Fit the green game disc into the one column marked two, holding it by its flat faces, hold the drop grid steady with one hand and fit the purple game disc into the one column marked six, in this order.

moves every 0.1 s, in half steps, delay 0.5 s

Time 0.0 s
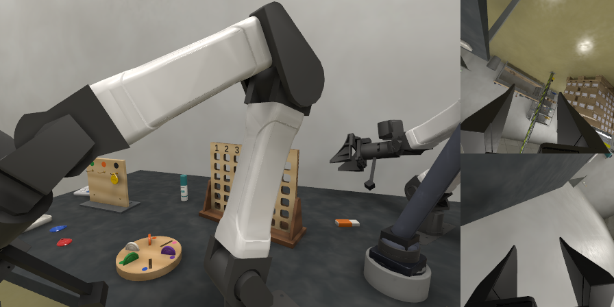C510 R598546461433525570429450449075 L424552304425564514508530405075

hold
L500496504500488496500
L501492514499470486500
L505490532499452477500
L508486559499436470460
L518482583496426466460
L529480601493418464475
L544482611487416465500
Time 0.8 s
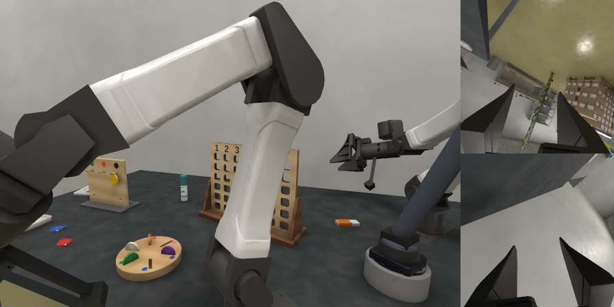C510 R598546461433525570429450449075 L424552304425565514508529405075

L559486615484418466500
L575492612483422470500
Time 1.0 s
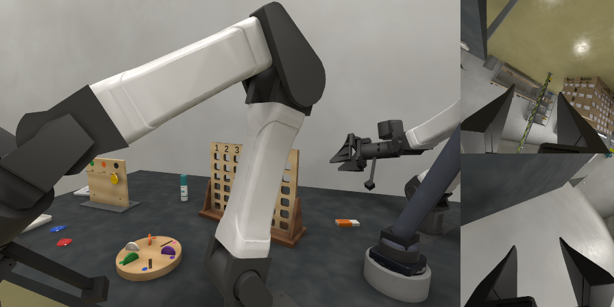C510 R598546461433525570429450449075 L423553305427567511513529405075

L583496606482426474500
L588508597483430477500
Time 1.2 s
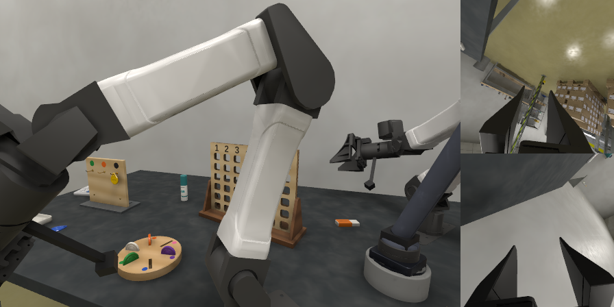C510 R598546461433525570429450449075 L424553312432573505523528407035

L590516589484434480500
L586520575485442485500
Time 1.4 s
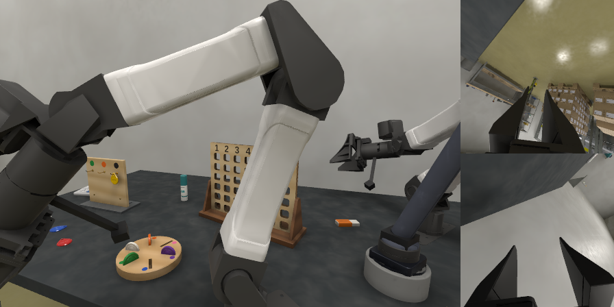C510 R598546461433525570429450449075 L424552322438578497535524410028

L577526563485450490500
L561526550487460495500
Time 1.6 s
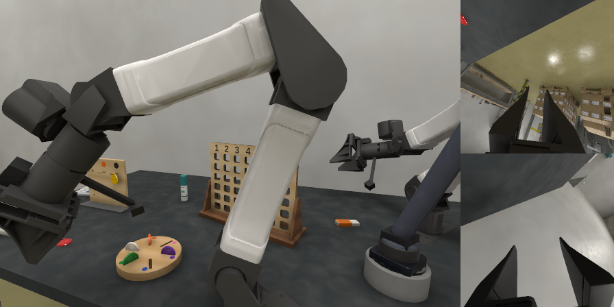C510 R598546461433525570429450449075 L428551332444582488547520414028

L540524538491470500500
L521516528
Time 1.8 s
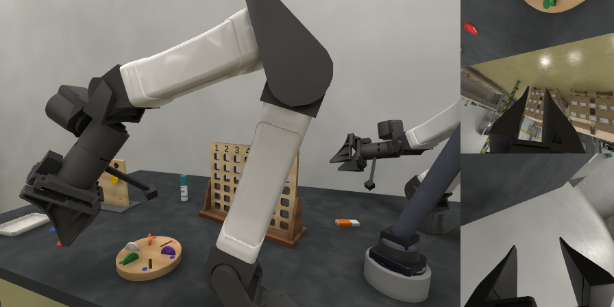C510 R598546461433525570429450449075 L433551341451585481557515419028

L506506517497486505500
hold
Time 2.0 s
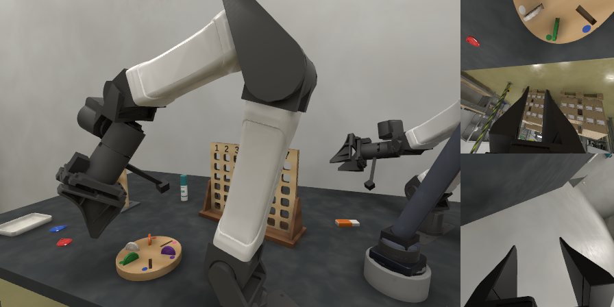C510 R598546461433525570429450449075 L437552347456586476563511423028

hold
L493496505498498503500
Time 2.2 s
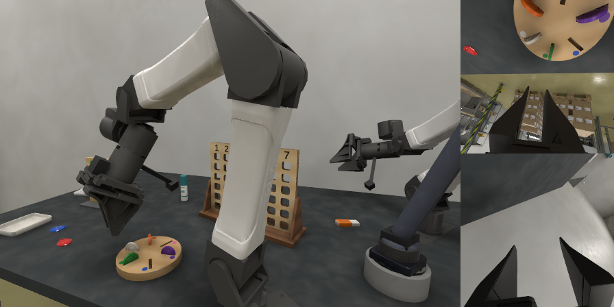C510 R598546461433525570429450449075 L444555353463587469571505429028

hold
hold
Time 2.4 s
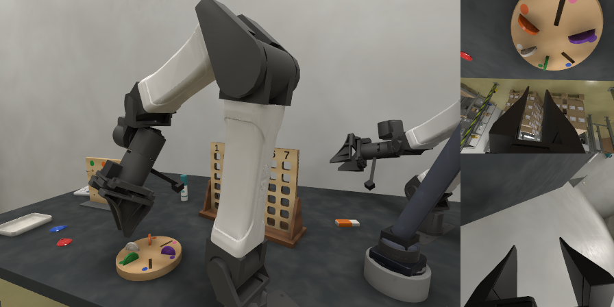C510 R598546461433525570429450449075 L447557355465587465574502433028

L496500507498498499500
L500510509497498496500
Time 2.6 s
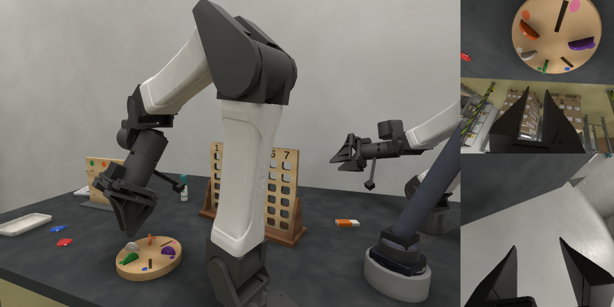C510 R598546461433525570429450449075 L447558356466587464576503435028

L505530507494496490500
L511558504492496486500
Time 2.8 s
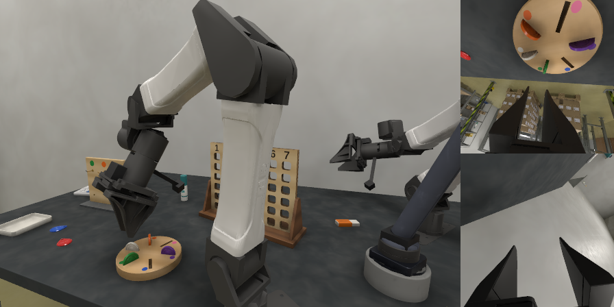C510 R598546461433525570429450449075 L447558356466587464576503435028

L514574503492496486500
L515580502
L516576500496498491500
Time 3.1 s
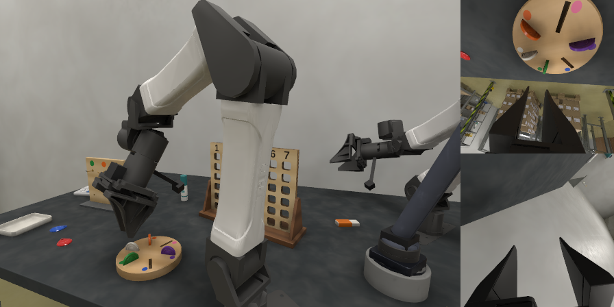C510 R598546461433525570429450449075 L447558356466587464576503435028

L514562499
L510544503500500496500
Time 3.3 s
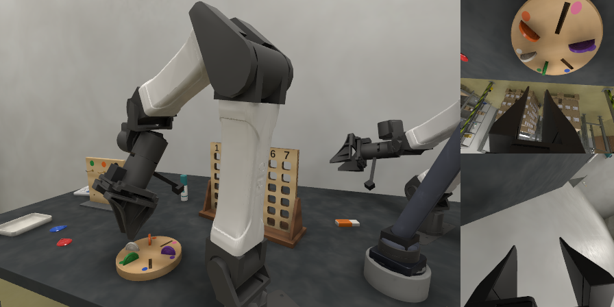C510 R598546461433525570429450449075 L447559356467587463577501436028

L507530504
L507522504
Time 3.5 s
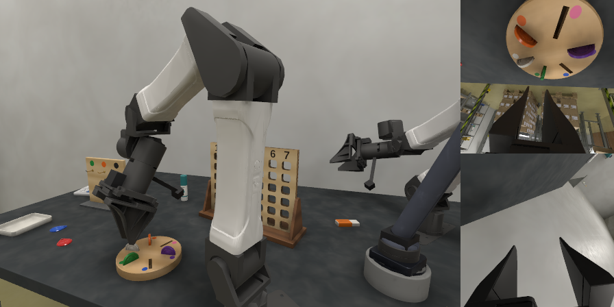C510 R598546461433525570429450449075 L448563356470587460577497436028

hold
hold
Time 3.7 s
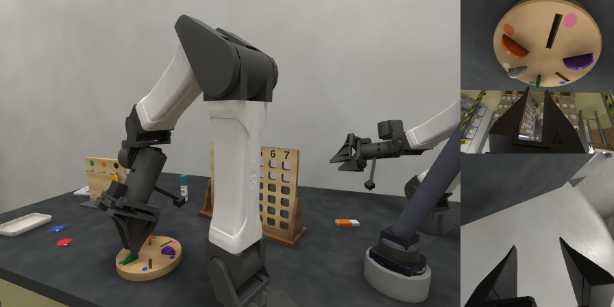C510 R598546461433525570429450449075 L449568355473587458577493437028

hold
L506512501
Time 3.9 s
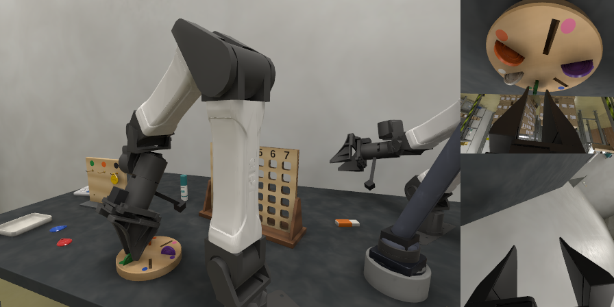C510 R598546461433525570429450449075 L449570355473587458577493437028

L497504501498498499500
L488496500496496503500
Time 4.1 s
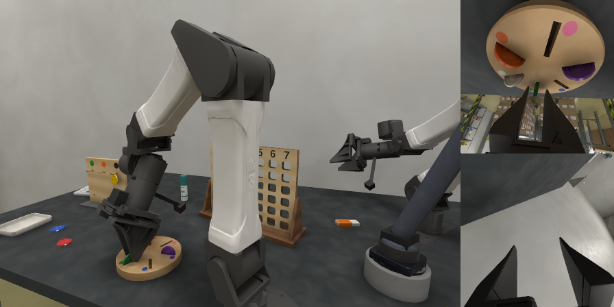C510 R598546461433525570429450449075 L449571355473587458577494437028

L484496500
L480494498
L482494499498496503500
hold
L486496497498496503500
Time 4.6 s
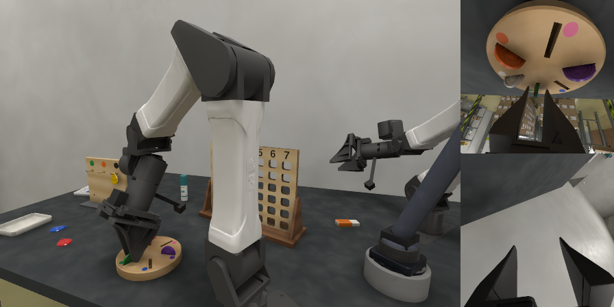C510 R598546461433525570429450449075 L449571355473587459577494437028

hold
hold
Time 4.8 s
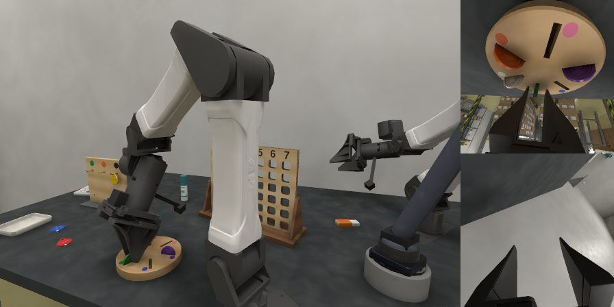C510 R598546461433525570429450449075 L449571355473587458577493437028

L489496499498496503472
hold
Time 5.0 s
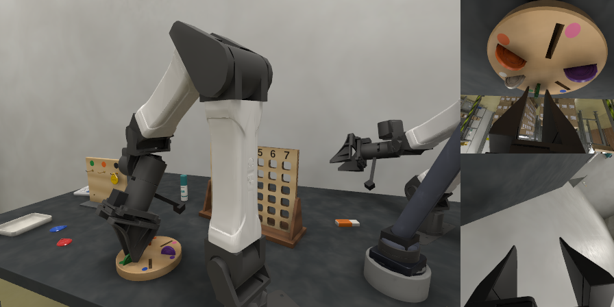C510 R598546461433525570429450449075 L449571355473587458577493437028

hold
hold
hold
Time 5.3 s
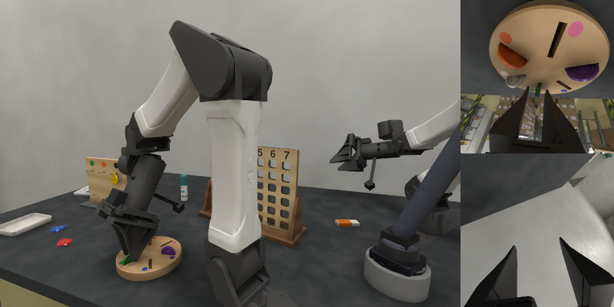C510 R598546461433525570429450449075 L448571355473587458578494437028

hold
hold
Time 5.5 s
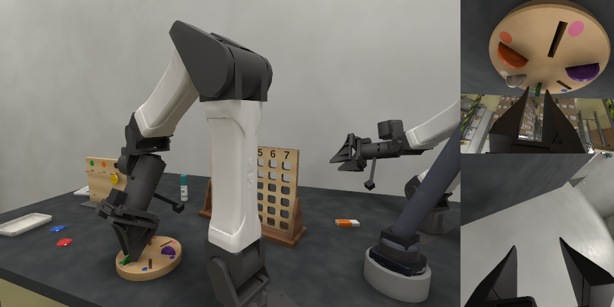C510 R598546461433525570429450449075 L448571355473587458578494437017

hold
hold
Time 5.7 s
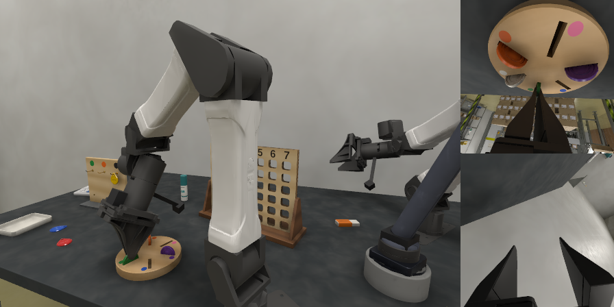C510 R598546461433525570429450449075 L448571355473587458578494438004

hold
hold
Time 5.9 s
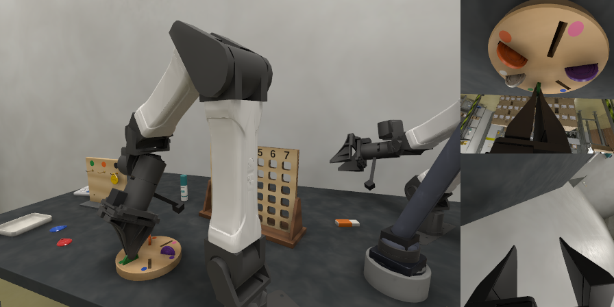C510 R598546461433525570429450449075 L448571355473587458578494438004

L489492499498498503500
L496470500496504503500
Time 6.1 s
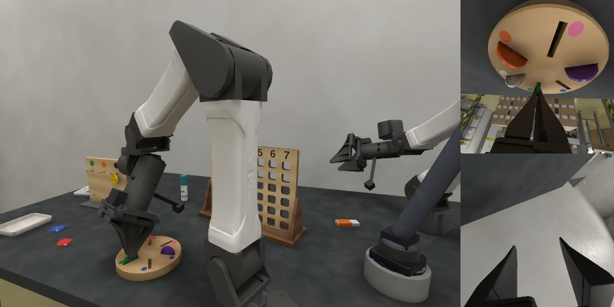C510 R598546461433525570429450449075 L448571355473587458578494438004

L501442503495512502500
L500412516495522504500
L499390531496534507500
L501380548497546510500
L505384557498556512500
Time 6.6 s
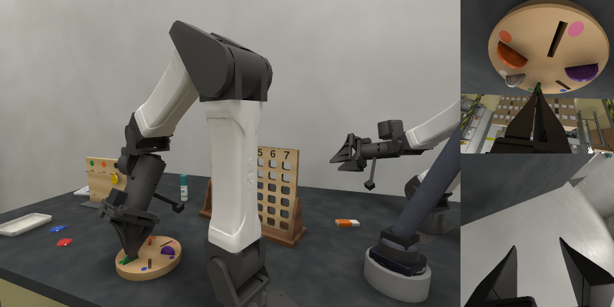C510 R598546461433525570429450449075 L448571355473587458578494438004

L512392561495560513500
L519400561492562514500
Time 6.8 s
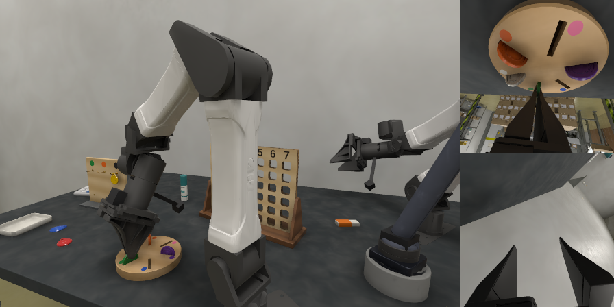C510 R598546461433525570429450449075 L448570355473586457578493437004

L523404561492562514500
L525404562491562516500
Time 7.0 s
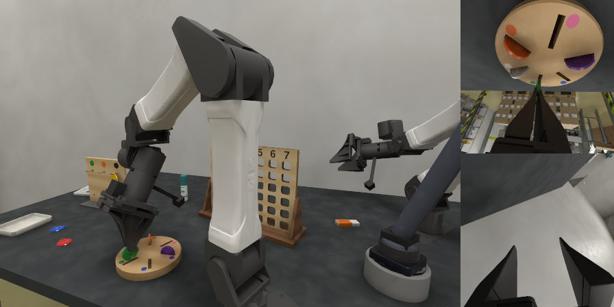C510 R598546461433525570429450449075 L448565356471586458575493434004

L528404561493562517500
L533404560492562518500
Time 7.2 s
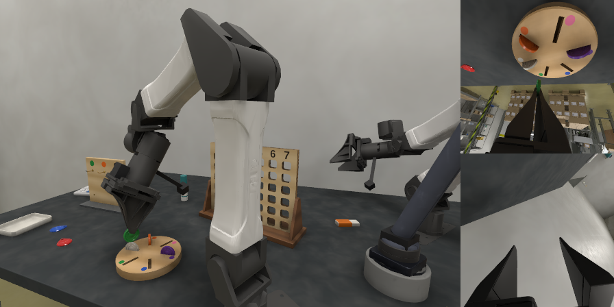C510 R598546461433525570429450449075 L448558361464586462568497427004

L540404559492560518500
L547402560494560519500
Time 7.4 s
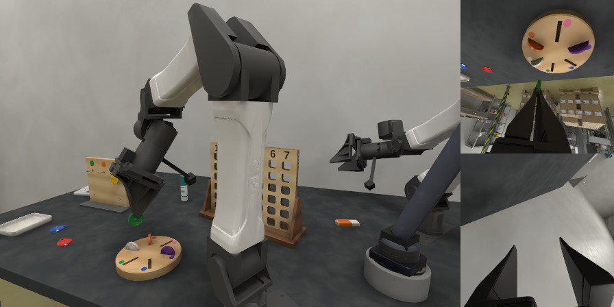C510 R598546461433525570429450449075 L449552366458585467558498419004

L552404563494560519500
L556408568492560518500
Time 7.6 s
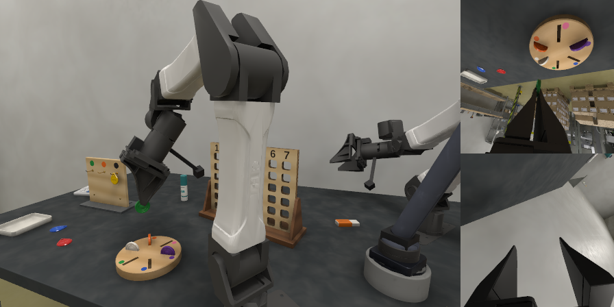C510 R598546461433525570429450449075 L450547371452583473547499412004

L563416572490560517500
L569422577490560517500
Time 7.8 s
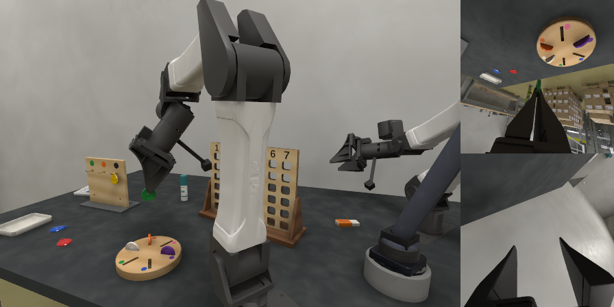C510 R598546461433525570429450449075 L452542375446582479535499406004

L574428585488558518500
L579434588488558518500
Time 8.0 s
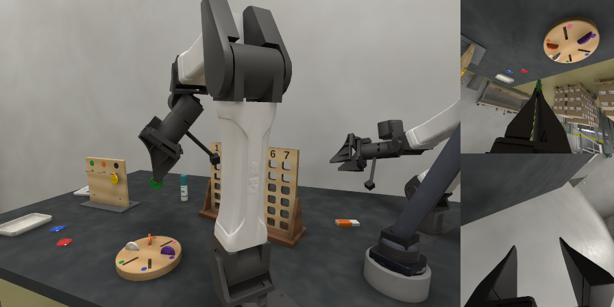C510 R598546461433525570429450449075 L456537380441580486523500403004

L586432589490558522500
L591430587493558521500
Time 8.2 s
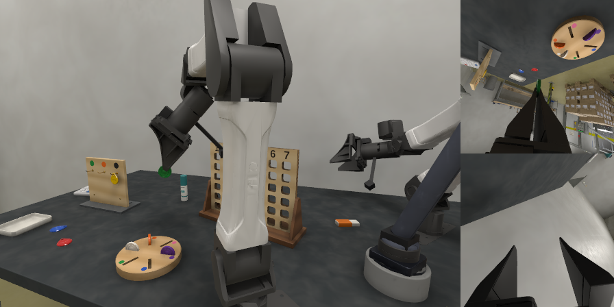C510 R598546461433525570429450449075 L459531385437577494510501400004

L597430588496556523500
L600434588499554522500
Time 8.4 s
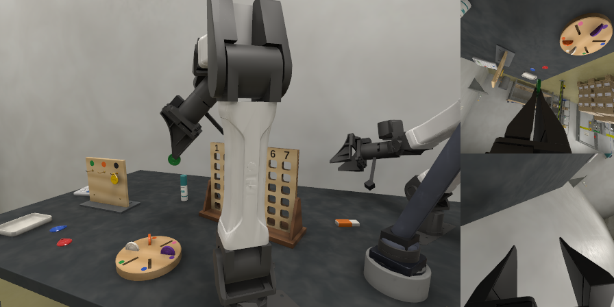C510 R598546461433525570429450449075 L464525391434575504497502400004

L597448577498550520500
L589466563497542519500
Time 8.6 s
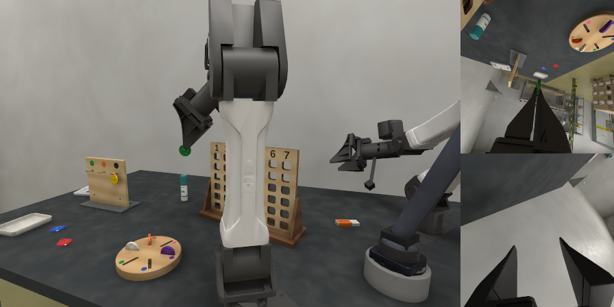C510 R598546461433525570429450449075 L470521397433573512483501401004

L571482542494534515500
L551494524491524511500
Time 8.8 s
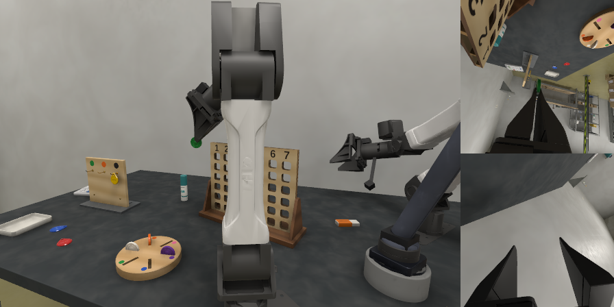C510 R598546461433525570429450449075 L476516404432571521471500404004

L530500512
hold
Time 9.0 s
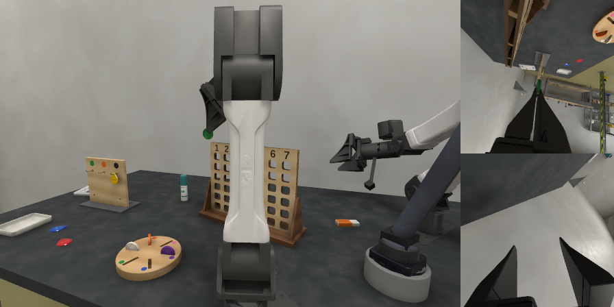C510 R598546461433525570429450449075 L483511410433568530459500409004

hold
hold
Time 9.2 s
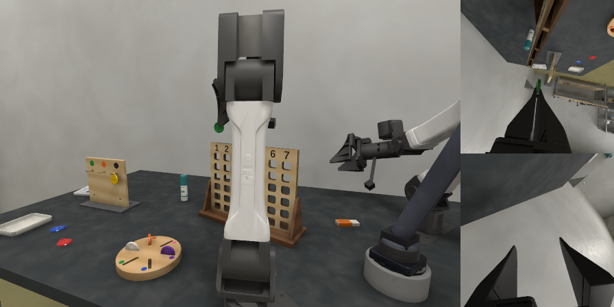C510 R598546461433525570429450449075 L490508416435565539449500414004

L497510498497504496500
L491520495499504490500
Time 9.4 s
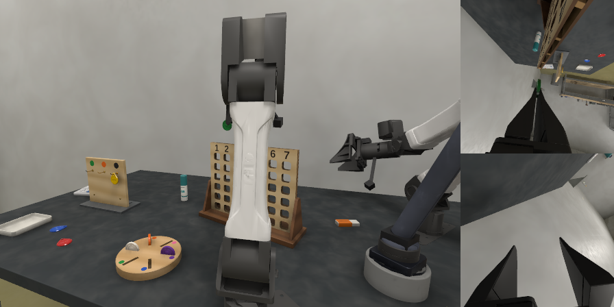C510 R598546461433525570429450449075 L495507418436564543443499418004

L487530490498504487500
L487538486497504485500
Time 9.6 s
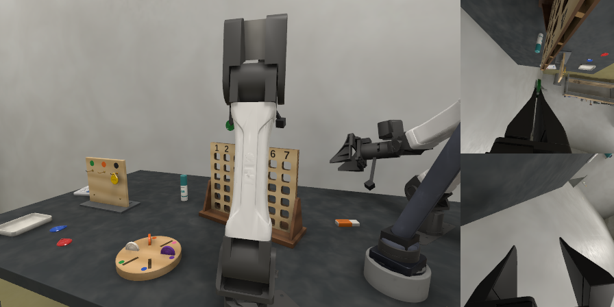C510 R598546461433525570429450449075 L497508419437564544441498419004

L487530486498502487500
L491520491501502489500
